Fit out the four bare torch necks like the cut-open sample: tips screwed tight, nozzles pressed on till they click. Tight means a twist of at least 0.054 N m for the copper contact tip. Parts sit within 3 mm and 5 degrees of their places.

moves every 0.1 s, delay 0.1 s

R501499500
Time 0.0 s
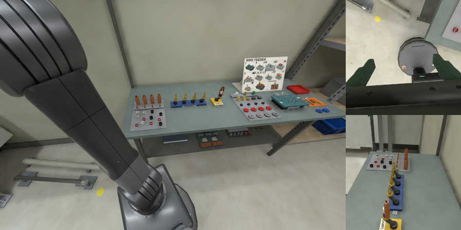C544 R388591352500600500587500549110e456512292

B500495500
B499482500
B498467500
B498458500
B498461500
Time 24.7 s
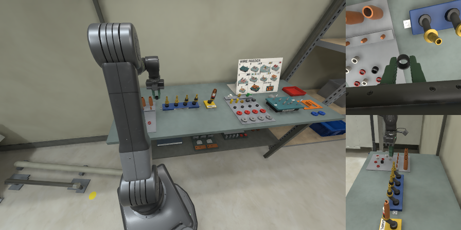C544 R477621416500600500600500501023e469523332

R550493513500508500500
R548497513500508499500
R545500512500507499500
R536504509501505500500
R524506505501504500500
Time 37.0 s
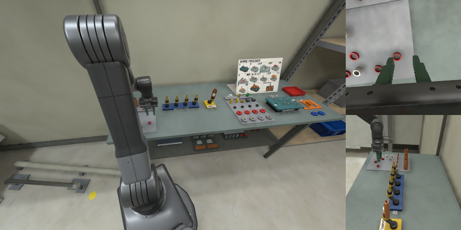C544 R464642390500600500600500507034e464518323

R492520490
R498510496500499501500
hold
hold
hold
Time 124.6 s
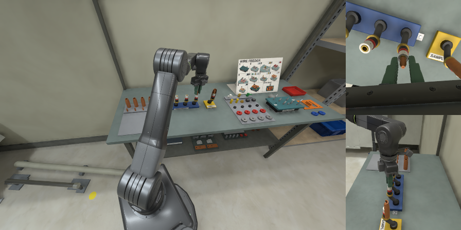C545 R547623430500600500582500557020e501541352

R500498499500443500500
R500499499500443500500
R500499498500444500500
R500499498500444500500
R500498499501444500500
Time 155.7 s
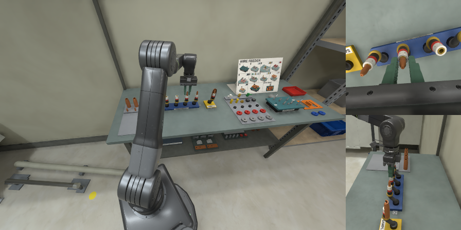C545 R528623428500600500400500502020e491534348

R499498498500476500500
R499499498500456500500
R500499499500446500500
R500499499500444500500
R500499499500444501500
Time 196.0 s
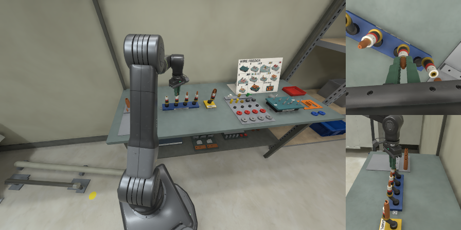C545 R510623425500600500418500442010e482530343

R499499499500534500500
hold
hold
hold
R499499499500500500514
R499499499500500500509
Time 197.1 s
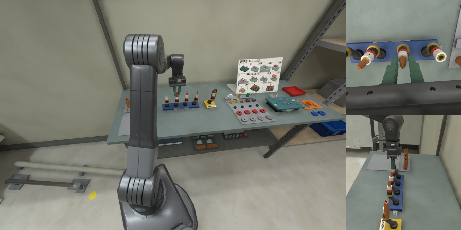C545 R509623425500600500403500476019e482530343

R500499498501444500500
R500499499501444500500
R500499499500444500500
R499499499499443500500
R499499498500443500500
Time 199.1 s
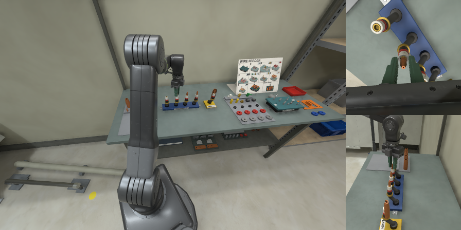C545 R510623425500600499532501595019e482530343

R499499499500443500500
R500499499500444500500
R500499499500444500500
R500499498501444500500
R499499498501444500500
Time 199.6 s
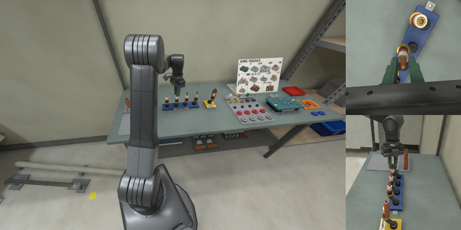C545 R510623425500600500434500575019e482530343

R500499498500456500500
R500499499500478500500
hold
hold
hold
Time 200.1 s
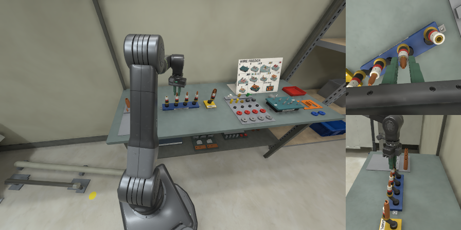C545 R510623425500600500406500534019e482530343

R499499499500500500480
hold
hold
hold
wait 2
R499499498500513500500
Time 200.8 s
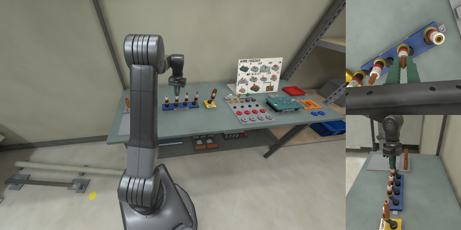C545 R510623425500600500406500534011e482530343

R499499498500535500500
R499499498500550500500
R499499498500555500500
R499499498500557500500
R499499498500557500500
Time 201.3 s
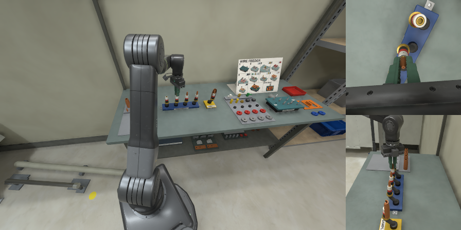C545 R509623425500600500453500588011e482530343

R499499498500557500500
R499499498500557500500
R499499498500557500500
R499499498500557500500
R499499498500557500500
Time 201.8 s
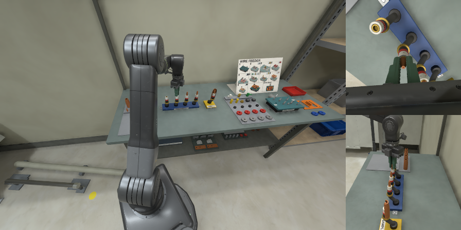C545 R510623425500600500553500585011e482530343

R499499498500557500500
R499499498500556500500
R499499498500556500500
R499499498500557500500
R499499498500557500500
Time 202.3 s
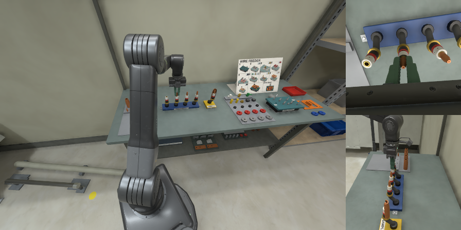C545 R510623425500600500600500497011e482529343

R499499498500557500500
R499499498500557500500
R499499498500557500500
R499499498500557500500
R499499498500557500500
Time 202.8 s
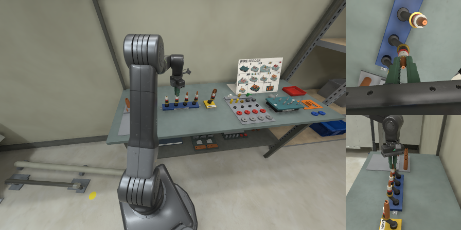C545 R510623425500600500548500412011e482530343

R499499498500556500500
R499499498500556500500
R499499498500557500500
R499499498500557500500
R499499498500557500500
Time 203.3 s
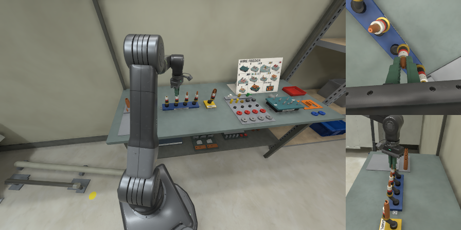C545 R510623425500600500449500414011e482530343

R499499498500557500500
R499499498500557500500
R499499498500544500500
R499499498500522500500
hold
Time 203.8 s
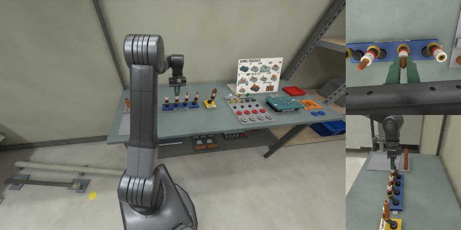C545 R510623425500600500401500487011e482530343

R499499498500501500500
hold
hold
R499499498500500500514
R499499498500500500509
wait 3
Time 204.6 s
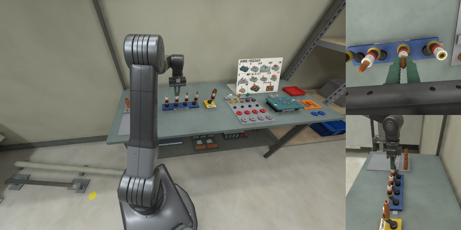C545 R509623425500600500401500489020e482530343

R500499499
R500499499500488500500
R500499499500466500500
R500499499500449500500
R500499499500444500500
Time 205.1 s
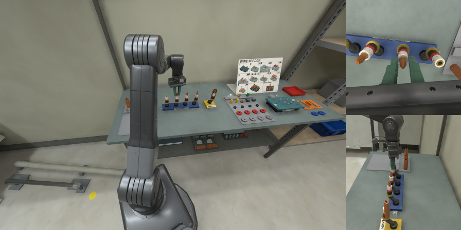C545 R510623425500600500409500458020e482530343

R499499499501444500500
R499499498501444500500
R500499498500443500500
R500499499500443500500
R500499499500444500500
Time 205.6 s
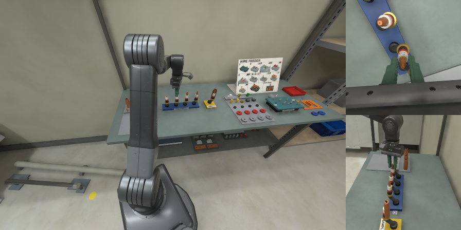C545 R510623425500600500491500400020e482530343

R500499498500444500500
R500499498500444500500
R499499499500444500500
R499499499500444500500
R499499499500444500500
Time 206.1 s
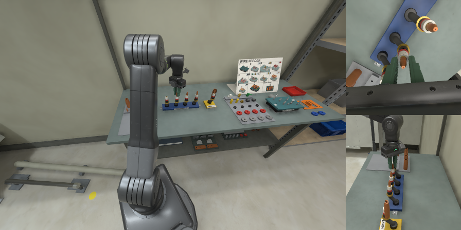C545 R509623425500600500581500441020e482530343

R500499498500456500500
R500499498500478500500
hold
hold
R500499499500500499480
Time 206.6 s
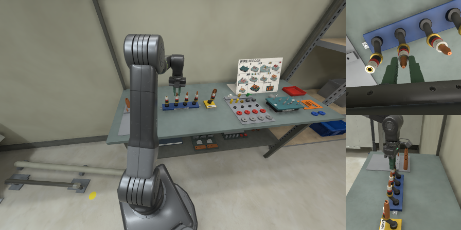C545 R509623425500600500599500488020e483530343

hold
hold
hold
hold
hold
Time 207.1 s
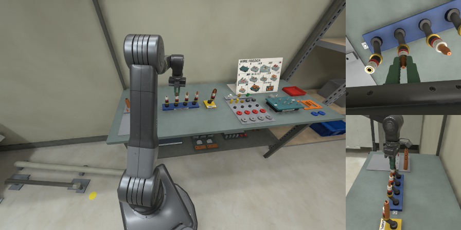C545 R510623425500600500599500488011e482530343

R499499499500504500500
R499499499500523500500
R499499499500544500500
R499499499500554500500
R499499499501556500500
R499499499501556500500
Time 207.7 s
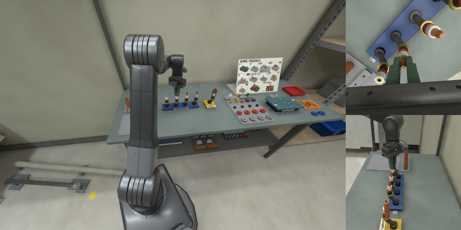C545 R509623425500600499579500439011e482530344

R499499499500556500500
R499499499500557500500
R500499499500557500500
R500499499501556500500
R500499499501556500500
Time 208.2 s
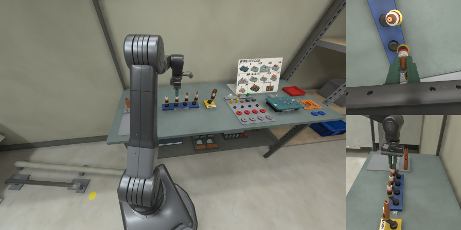C545 R509623425500600499488499401011e482530344

R499499498500557500500
R500499498500557500500
R500499498500557500500
R500499498500553500500
R499499498500534500500
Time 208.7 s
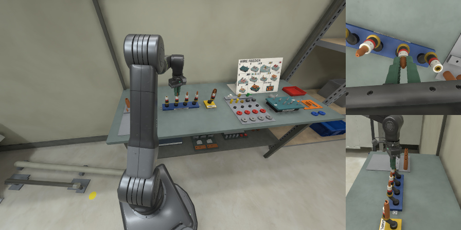C545 R510623425500600500408500460011e482530343

hold
R499499499500502500500
hold
R499499499500500500514
R499499499500500500511
hold
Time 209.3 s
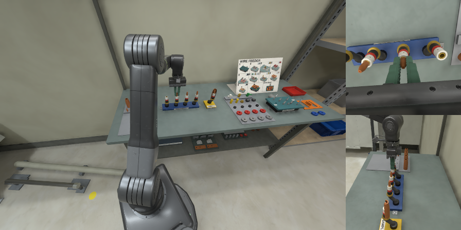C545 R510623425500600500401500489011e482530343

hold
R500498498
R500491498
R500482498500499500500
R498478499500495500500
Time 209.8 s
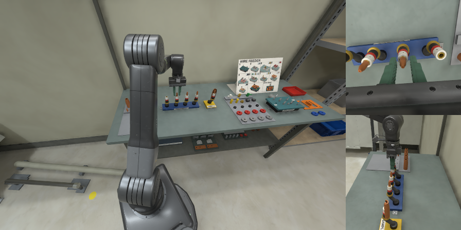C545 R509622425500600500401500489025e482529343

R495479498500489500500
R484485497500481500500
R472492496500475500500
R462500495500472500500
R458504495500470500500
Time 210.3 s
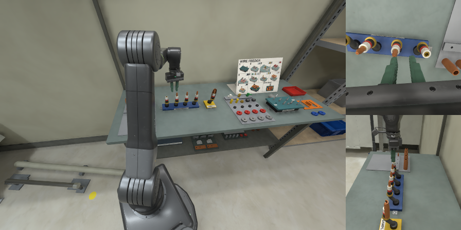C545 R503614424500600500407500464022e479527339

R457507495500461500500
R457509495500451500500
R458510494500445501500
R458510494500444501500
R458511495500443501500
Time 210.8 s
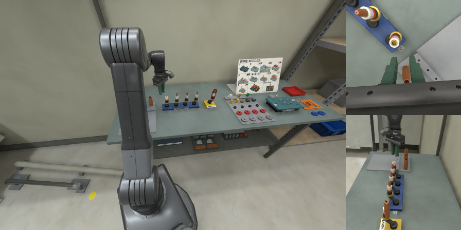C545 R481618422500600500460500409022e470525337

R458511494500443500500
R458512494500443500500
R459512494500443501500
R459513495500443501500
R459514495500444500500
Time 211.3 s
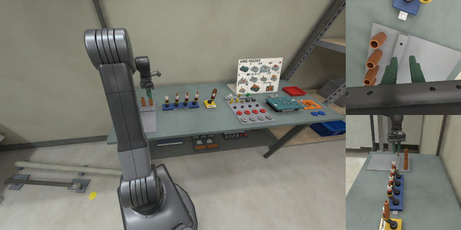C544 R458625420500600500560500420022e461526336

R459514495500444500500
R459514495500443501500
R460515495500443501500
R460516495500444500500
R460516495500449500500
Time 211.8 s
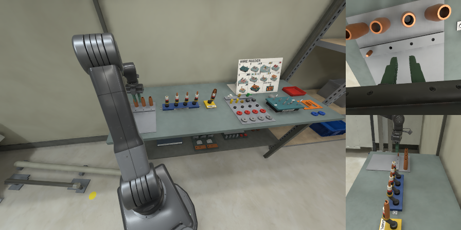C545 R437633418500600500599500512022e451529338

R461516495500455501500
R466515496500463501500
R473515496500469500500
R482512497500471500500
R489509498500473501500
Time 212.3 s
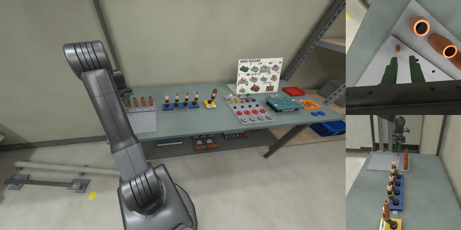C545 R418642416501600499562500579022e441534341

R496504499501484501500
hold
R501499499500499500500
hold
hold
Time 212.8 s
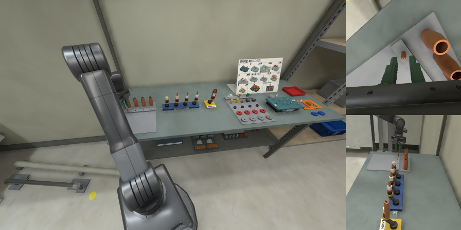C544 R415644415500600500540500592022e439535341

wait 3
R501500500
hold
R501499499
hold
hold
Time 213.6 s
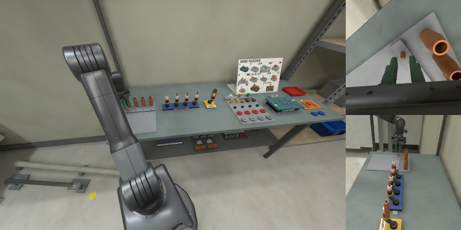C545 R415644415500600500540500592022e439535341

R500510499
R500520499
R500521499
R500514499
R500506499
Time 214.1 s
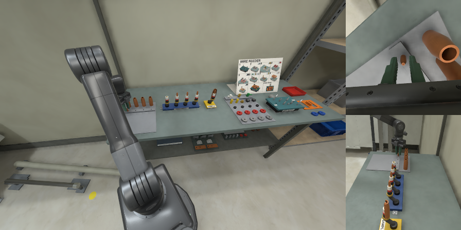C545 R415651415500600500540500592022e438538344

hold
hold
R501499499500500500478
hold
hold
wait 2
